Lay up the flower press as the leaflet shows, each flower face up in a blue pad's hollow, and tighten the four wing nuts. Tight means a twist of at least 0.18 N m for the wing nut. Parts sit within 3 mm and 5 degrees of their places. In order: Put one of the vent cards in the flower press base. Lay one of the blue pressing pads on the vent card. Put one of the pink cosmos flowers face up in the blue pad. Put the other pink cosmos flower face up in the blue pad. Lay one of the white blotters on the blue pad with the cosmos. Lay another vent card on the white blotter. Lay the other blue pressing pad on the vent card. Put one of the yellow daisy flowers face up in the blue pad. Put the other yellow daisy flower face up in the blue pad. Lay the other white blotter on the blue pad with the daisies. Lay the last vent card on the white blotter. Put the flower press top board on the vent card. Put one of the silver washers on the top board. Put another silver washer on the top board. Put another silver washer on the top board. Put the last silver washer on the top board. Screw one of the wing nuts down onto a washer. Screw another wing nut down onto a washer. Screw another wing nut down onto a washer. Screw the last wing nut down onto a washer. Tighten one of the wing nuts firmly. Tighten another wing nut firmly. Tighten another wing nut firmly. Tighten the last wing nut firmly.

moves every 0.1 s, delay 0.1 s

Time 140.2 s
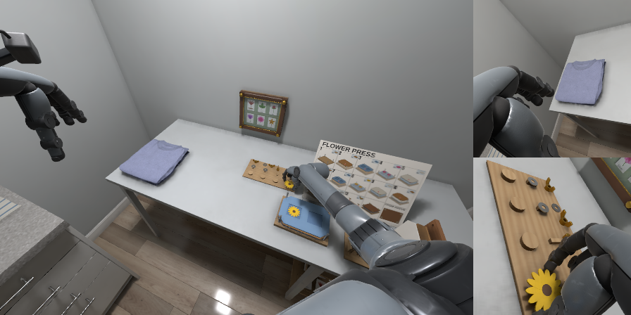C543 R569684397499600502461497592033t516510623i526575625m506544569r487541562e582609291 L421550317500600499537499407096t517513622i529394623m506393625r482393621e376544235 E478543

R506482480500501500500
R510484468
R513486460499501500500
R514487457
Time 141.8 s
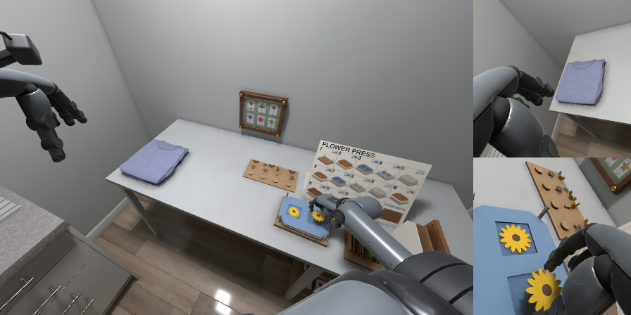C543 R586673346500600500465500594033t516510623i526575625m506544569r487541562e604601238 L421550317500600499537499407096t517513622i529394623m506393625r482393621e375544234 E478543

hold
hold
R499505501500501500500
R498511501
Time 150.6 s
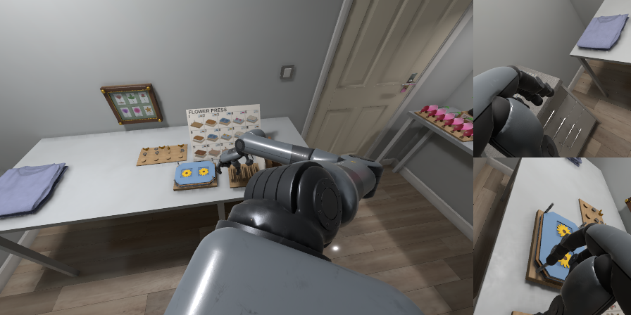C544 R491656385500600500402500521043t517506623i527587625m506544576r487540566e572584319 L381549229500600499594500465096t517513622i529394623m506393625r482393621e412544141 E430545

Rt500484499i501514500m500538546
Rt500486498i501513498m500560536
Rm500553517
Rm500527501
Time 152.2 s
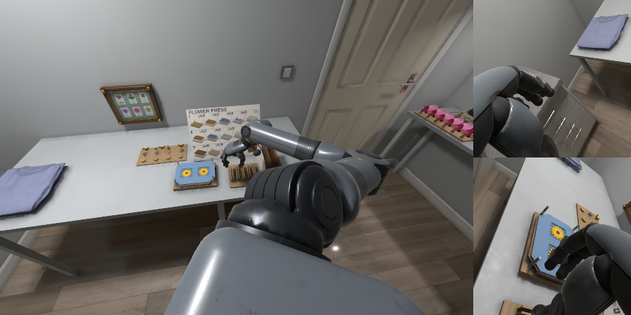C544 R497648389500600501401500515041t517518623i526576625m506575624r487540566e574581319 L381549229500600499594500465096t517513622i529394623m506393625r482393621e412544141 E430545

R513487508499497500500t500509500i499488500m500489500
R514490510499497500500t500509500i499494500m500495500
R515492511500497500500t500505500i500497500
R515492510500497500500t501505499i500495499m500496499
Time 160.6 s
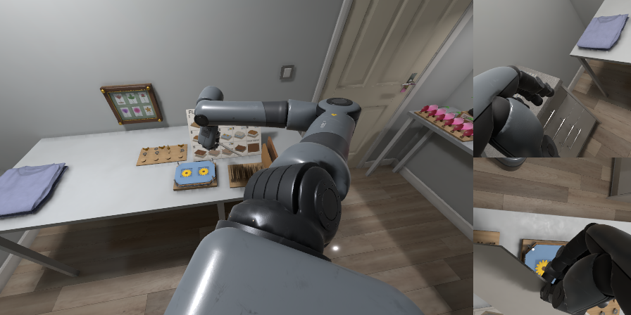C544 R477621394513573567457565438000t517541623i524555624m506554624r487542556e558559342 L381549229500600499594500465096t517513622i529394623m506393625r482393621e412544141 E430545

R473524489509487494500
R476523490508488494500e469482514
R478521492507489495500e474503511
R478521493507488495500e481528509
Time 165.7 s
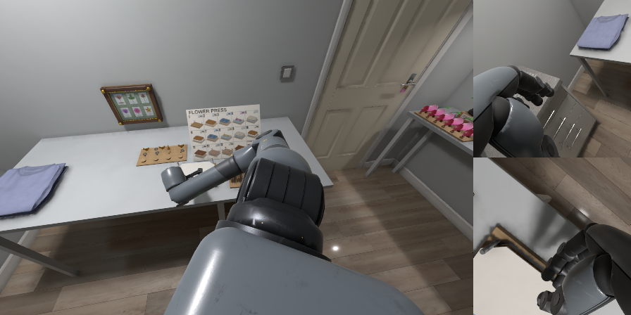C544 R448667379490545589511589456013t517533623i525562625m506562625r487540567e525587347 L381550229500600499594500465096t517513622i529394623m506393625r482393621e412544141 E430545

R499500500
hold
R505498502499503501500
R512497504497506502500
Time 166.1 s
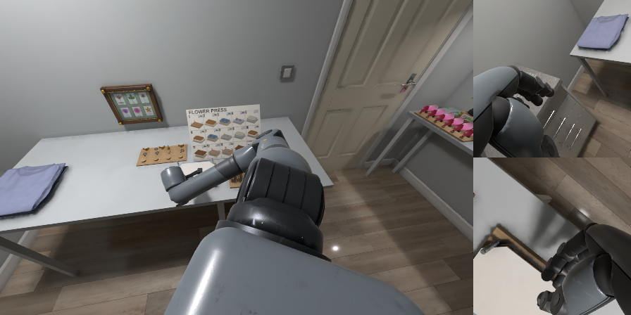C544 R448667379490545589511589456013t517533623i525562625m506562625r487540567e526587347 L381550229500600499594499465096t517513622i529394623m506393625r482393621e412544140 E430545

R519495507495510504500
R526493511494515506500
R530492512494516506500
R531492513493516506500
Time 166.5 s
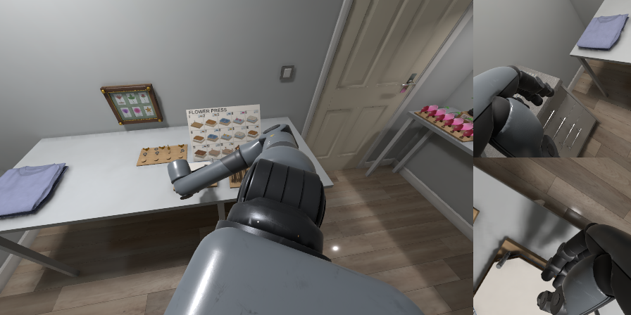C544 R456665382501551586499586449013t517533623i525562625m506562625r487540567e532582348 L381550229500600499594499465096t517513622i529394623m506393625r482393621e412544141 E430545

R531491513493517506500
R532491513493517506500
R534491513493517506500
R535491514493517506500e518474498
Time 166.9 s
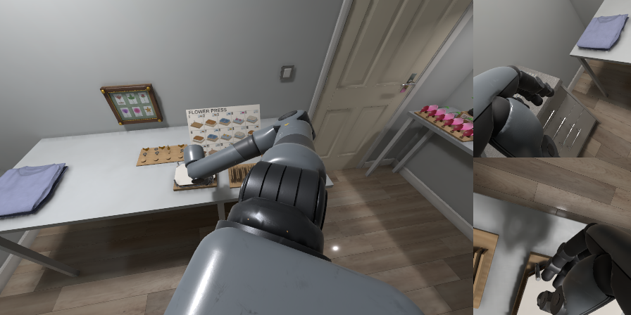C544 R470661388517560578477579444013t517533623i525562625m506562625r487540567e541571349 L381550229500600499594499465096t517513622i529394623m506393625r482393621e412544141 E430545

R536490515494516506500
R538490515494516505500
R537490515493517505500
R537491515493517506500
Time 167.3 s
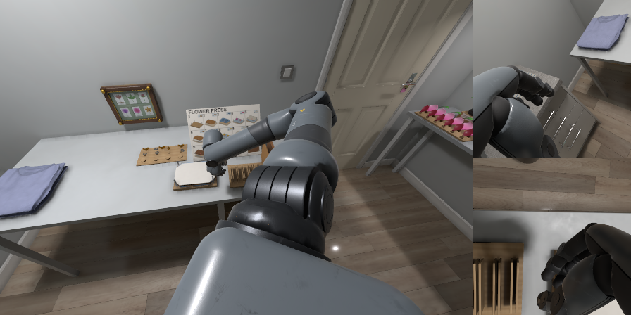C544 R487657394529570565456570444013t517533623i525562625m506562625r487540567e548557348 L381549229500600499594499465096t517513622i529394623m506393625r482393621e412544141 E430545

R538491515493517506500
R539490516493517506500
R538490516494516506500e523509486
R537491515494516505500e522518484
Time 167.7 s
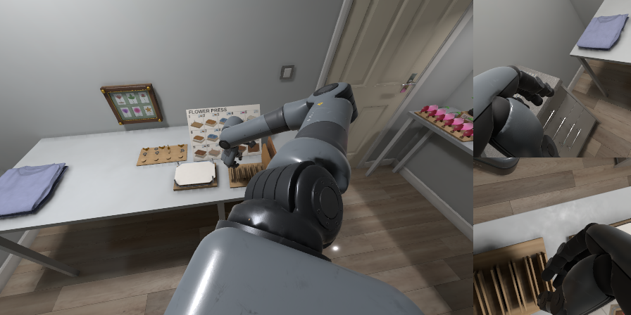C544 R504653400537579548436559451013t517533623i525562625m506562625r487540567e557553343 L381549229500600499594499465096t517513622i529394623m506393625r482393621e412544141 E430545

R536491515493517505500e518519485
R535492514493517505500
R534492514493517505500
R533492514494517506500
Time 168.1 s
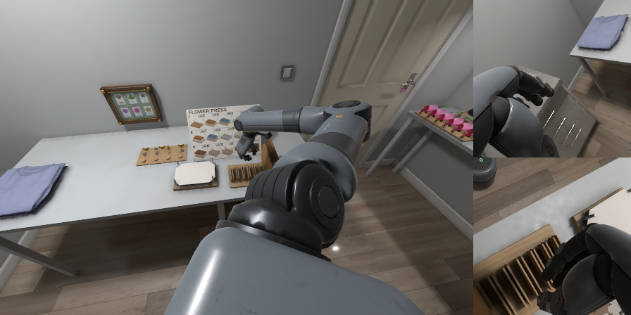C544 R520650406539587530420548464013t517533623i525562625m506562625r487540567e564559337 L381549229500600499594500465096t517513622i529394623m506393625r482393621e412544141 E430545

R532492513494516506500
R531493512493516505500
R525494510494514504500
R519495508496510503500
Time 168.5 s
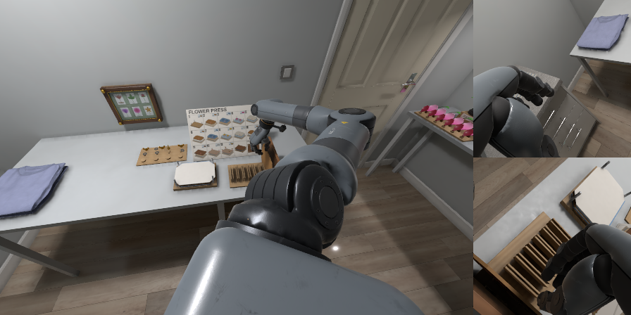C544 R534646411536593511409538482013t517533623i525562625m506562625r487540567e566563336 L381549229500600499594500465096t517513622i529394623m506393625r482393621e412544141 E430545

R511497505498505502500
hold
hold
hold
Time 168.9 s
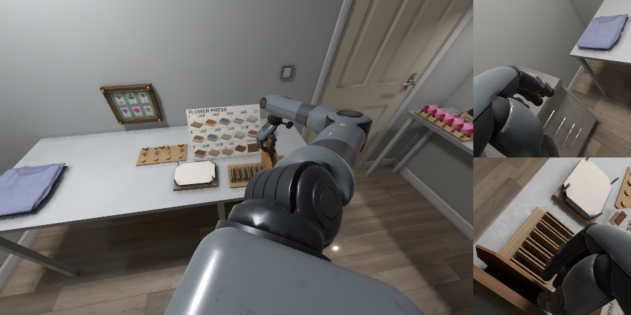C544 R539645413533594504406533489013t517533623i525562625m506562625r487540567e565564336 L381549229500600499594500465096t517513622i529394623m506393625r482393621e412544141 E430545

hold
R500507500
R500513500
R500514500
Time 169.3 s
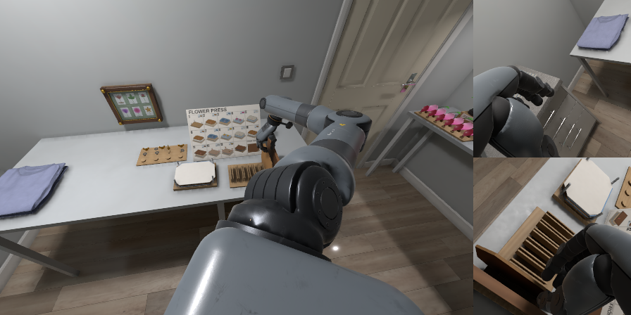C544 R539646413534594504407534489013t517533623i525562625m506562625r487540567e564565336 L381549229500600499594500465096t517513622i529394623m506393625r482393621e412544141 E430545

R500513500
R500512499
R500510499e497502502
R500506500
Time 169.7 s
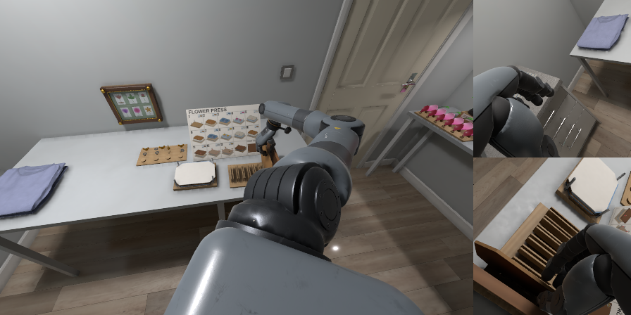C544 R539652413534594504407534489013t517533623i525562625m506562625r487540567e563568337 L381549229500600499594500465096t517513622i529394623m506393625r482393621e412544141 E430545

R500502500
hold
Rt500502500i500497500m500497500
R500500500500501500500t500505500i500495500m500495500
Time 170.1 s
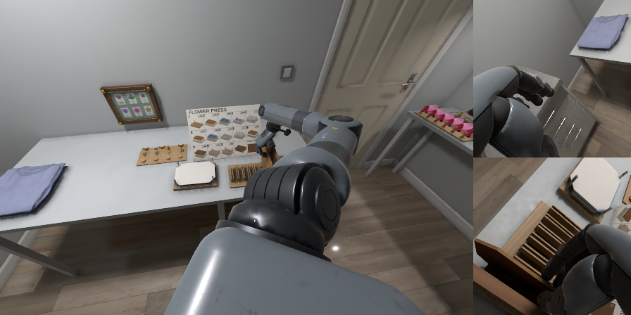C544 R539654413534594504407534489013t517533623i525562625m506562625r487540567e562568337 L381549229500600499594500465096t517513622i529394623m506393625r482393621e412544141 E430545

Ri499495500m500495500
Rt500504500i499494500m500495500
Rt500504500i499494500m500495500
Rt500504499i500497499m500498499
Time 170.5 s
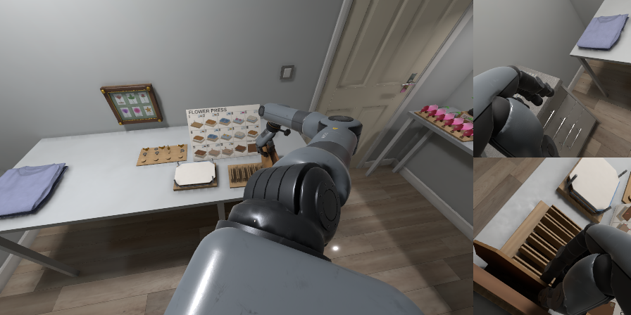C544 R539654413534594504407534490004t517536624i524556625m506556625r487540567e562568337 L381549229500600499594500465096t517513622i529394623m506393625r482393621e412544141 E430545

Rt502516494i499493496m500494496r500500498
Rt503526488i499489494m500490493r500500497
Rt504527487i499486494m500488493
Rt504526488m500487493r500500497
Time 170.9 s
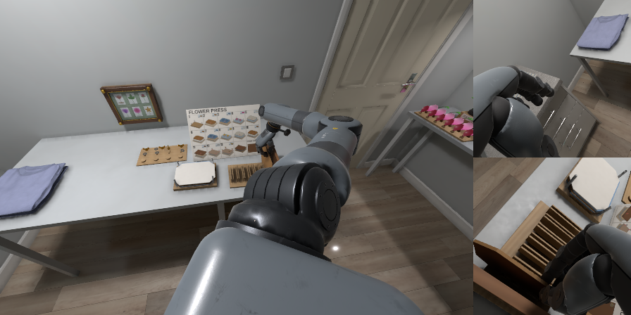C544 R539654413534594504406534489000t517539623i524555624m506556624r487540565e562568337 L381549229500600499594500465096t517513622i529394623m506393625r482393621e412544141 E430545

Rr500500497
hold
Rr500500497
hold
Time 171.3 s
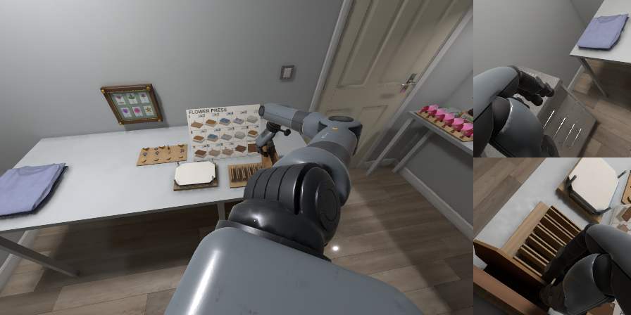C544 R539654413533594504406533489000t517539623i524555625m506556624r487540561e562569337 L381549229500600499594499465096t517513622i529394623m506393625r482393621e412544141 E430545

hold
Rr500501497
R502499500
hold
R501500500
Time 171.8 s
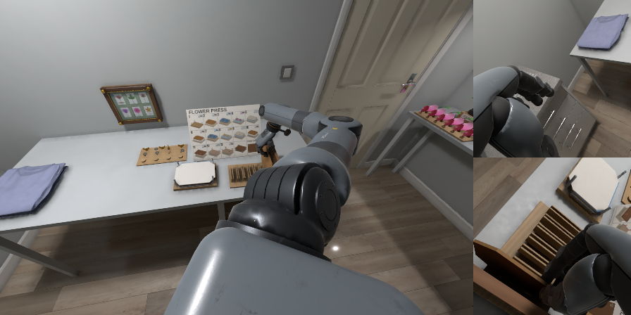C544 R539654413533594504406533489000t517539623i524555625m506556624r487541558e562569337 L381549229500600499594499465096t517513622i529394623m506393625r482393621e412544141 E430545

Rr500502499
hold
R501499500500500501500
R501496500500500505500
R502493500499500509500
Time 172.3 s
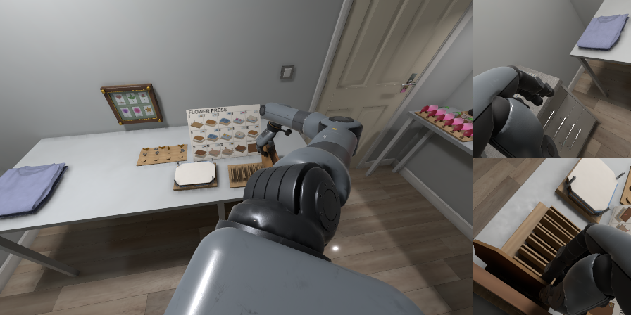C544 R539654413531595504406531489000t517539623i524555625m506555624r486543556e563569337 L381550229500600499594499465096t517513622i529394623m506393625r482393621e412544141 E430545

R503490500498500514500
R503489500498500517500
R503489500498500516500
R501482500498500513500t504524489i499485493m500488494
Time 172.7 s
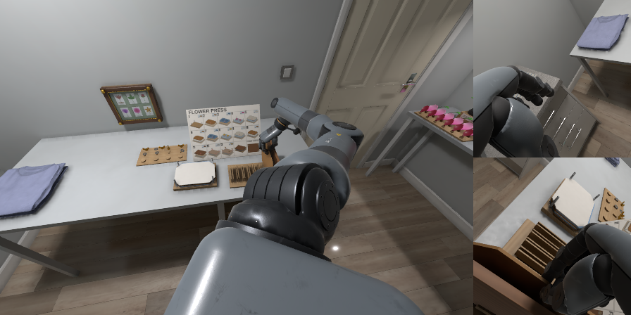C544 R540650413510600501401510489000t517540622i524555625m506555624r486543556e563572335 L381549229500600499594500465096t517513622i529394623m506393625r482393621e412544141 E430545

R500469500499500507500
R500458500500500502500
R500451499e513475496
R500448498
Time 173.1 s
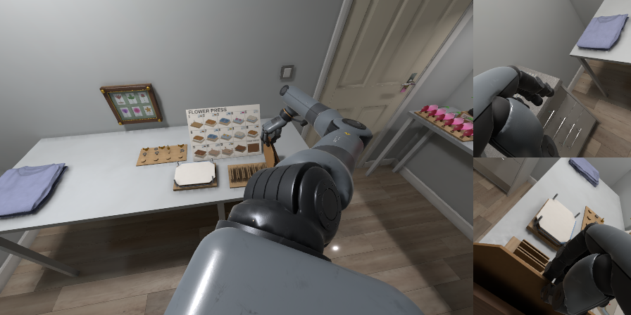C544 R540635413500600500401500489000t517541622i524555625m506555624r486543556e565569334 L381549229500600499594499465096t517513622i529394623m506393625r482393621e412544140 E430545

R499448499e508487496
R493455498501497499500e505501495
R483465495504493497500e504509494
R475478492507490494500e503511495
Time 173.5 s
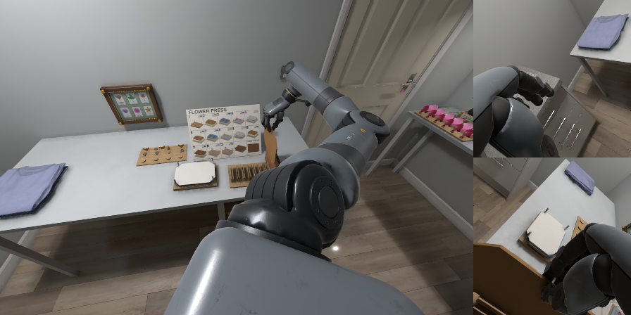C544 R537613412502600503401502485000t517541622i524555625m506555624r486543556e570563332 L381549229500600499594499465096t517513622i529394623m506393625r482393621e412544141 E430545

R470492489508487493500e500513497
R468500488509486493500e500512496
R467502489509486493500e500506498
R468503489509486493500
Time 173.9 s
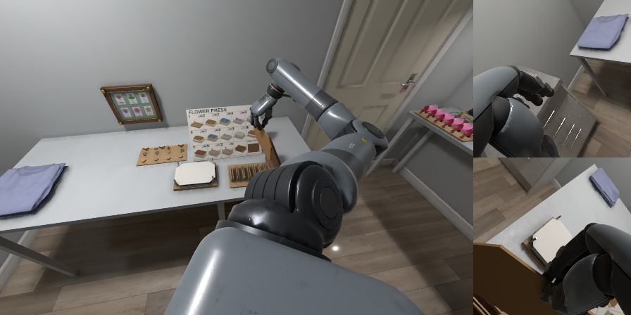C544 R525610408510598517407515468000t517541622i524555625m506555624r486543556e571568330 L381549229500600499594499465096t517513622i529394623m506393625r482393621e412544141 E430545

R468502489509486493500
R468502489509487493500
R469502488509487493500
R469504488509486493500e494506504
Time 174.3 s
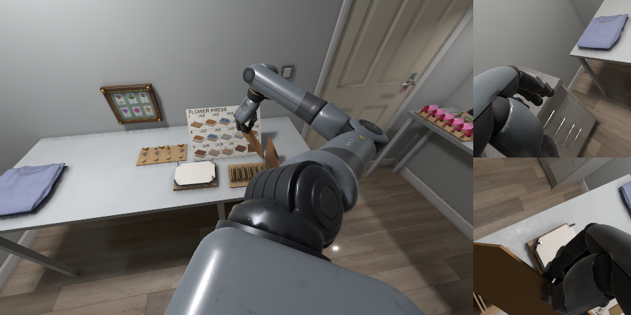C544 R511611404516593533417531453000t517541622i524555625m506555624r486543556e570567330 L381549229500600499594500465096t517513622i529394623m506393625r482393621e412544141 E430545

R468505488509486493500e492507506
R468507489509486494500
R469510489509486493500
R469513489509486493500
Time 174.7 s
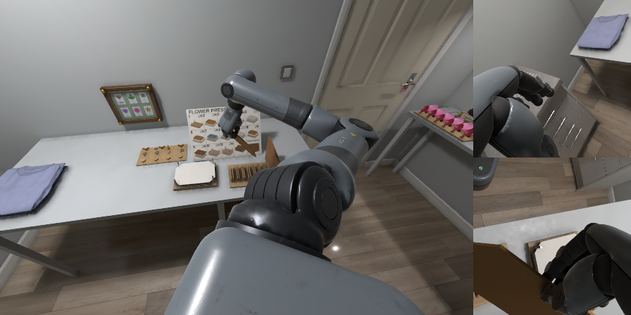C544 R497613399517585549433547442000t517541622i524555625m506555624r486543556e567568333 L381549229500600499594500465096t517513622i529394623m506393625r482393621e412544141 E430545

R469515488510486493500
R469517488510486493500t504522490i499484493m500487493
R469519489509486494500
R469522489509486494500
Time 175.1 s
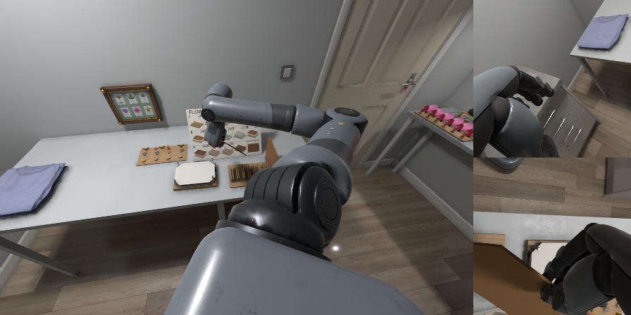C544 R483620395514575565452562438000t517541622i524555625m506555624r486543556e563564338 L381549229500600499594500465096t517513622i529394623m506393625r482393621e412544141 E430545

R469524489509486493500
R469525489509486493500
R469525489509486493500
R470524489509487493500e467492516 Le500500500
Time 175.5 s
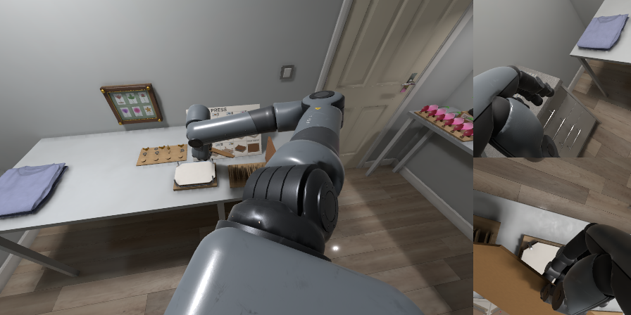C544 R469631390507564577473575440000t517541622i524555625m506555624r486543556e552557346 L381549229500600499594500465096t517513622i529394623m506393625r482393621e412544141 E430545

R471523490509487494500e472515512 Le500500499
R471525491509486494500e475534507
R471528490509486493500
R474531490508487494500
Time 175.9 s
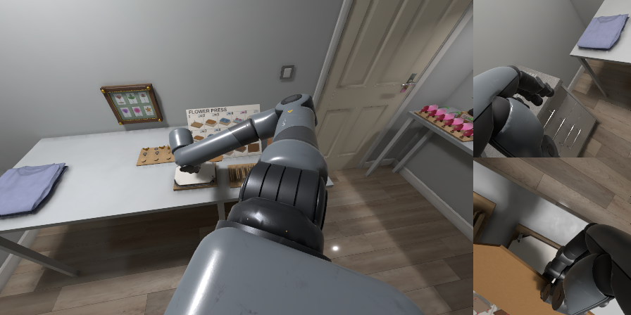C544 R455641387497552585494585448000t517541622i524555625m506555624r486543556e539562351 L381549229500600499594500465096t517513622i529394623m506393625r482393621e412544141 E430545

R479537491506490495500
R487537494504494497500
R495531497
R501521499500499500500
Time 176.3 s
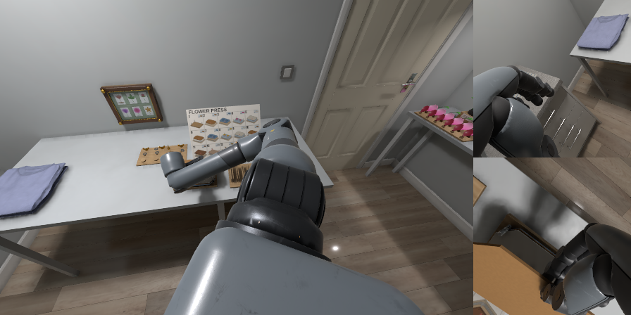C544 R447656383489545589506589455000t517541622i524555625m506555624r486543556e530579350 L381549229500600499594500465096t517513622i529394623m506393625r482393621e412544141 E430545

R502509500
hold
hold
hold
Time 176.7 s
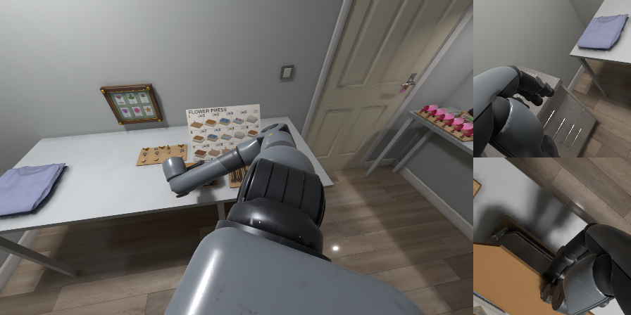C544 R447660383488545589506589455000t517541622i524555625m506555624r486543556e529582349 L381549229500600499594500465096t517513622i529394623m506393625r482393621e412544141 E430545

hold
hold
R499500500
hold
hold
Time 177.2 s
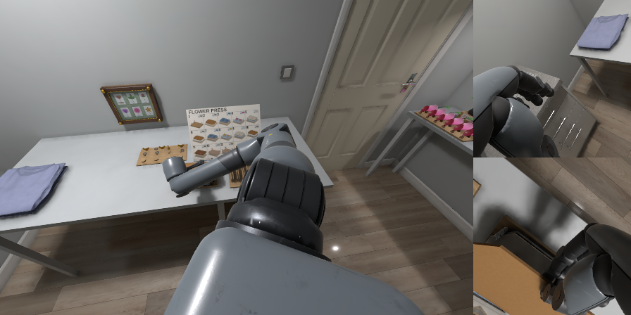C544 R447660384488545588506589455000t517541622i524555625m506555624r486543556e529582349 L381549229500600499594500465096t517513622i529394623m506393625r482393621e412544141 E430545

hold
R499502509500500499500
R498505517500499498500
R498508517
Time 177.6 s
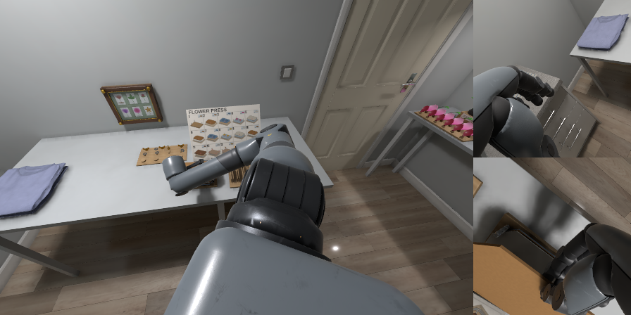C544 R446660386489545588507589455000t517541622i524555625m506555624r486543556e528583349 L381549229500600499594500465096t517513622i529394623m506393625r482393621e412544141 E430545

R498509513500499499500
R499510508
R500511503
hold
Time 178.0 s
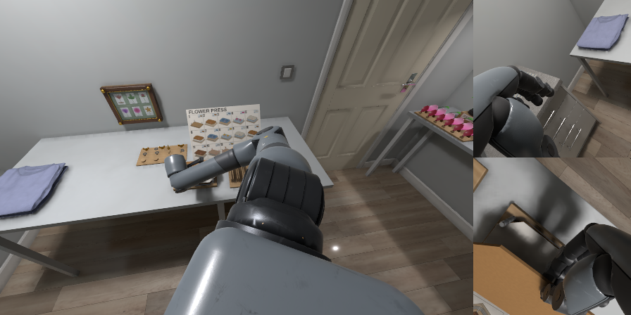C544 R446665391488546588508589455000t517541622i524555625m506555624r486543556e525584348 L381549229500600499594500465096t517513622i529394623m506393625r482393621e412544140 E430545

R500501500
hold
hold
Rt502511496i499491497m500493497
Rt499500500i500499500m500499500
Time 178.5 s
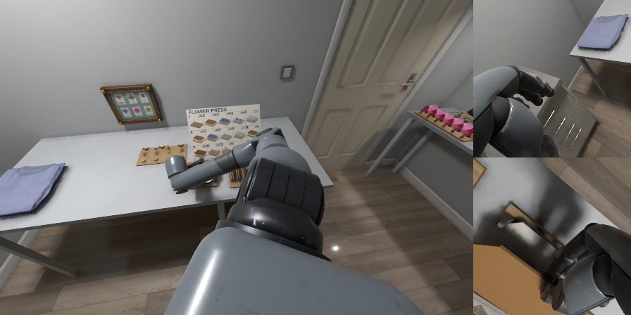C544 R446666391488545588508589455000t517541622i524555625m506555624r486543556e525585348 L381549229500600499594500465096t517513622i529394623m506393625r482393621e412544141 E430545

Rt500499500i500501500m500501500
Rt500499500i500501500m500502500
Rt500499499i500502499m500502499
Rt500498499i500502499m500503499
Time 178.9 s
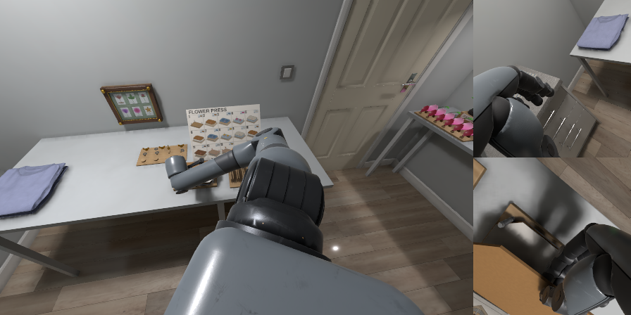C544 R446666391488545588508589455003t517538623i524557625m506557625r486543556e525585348 L381549229500600499594500465096t517513622i529394623m506393625r482393621e412544141 E430545

Rt500496500i500504500m500503500
Rt500497500i500503500
R500504499t500499500m500501500
R500511497m500501500
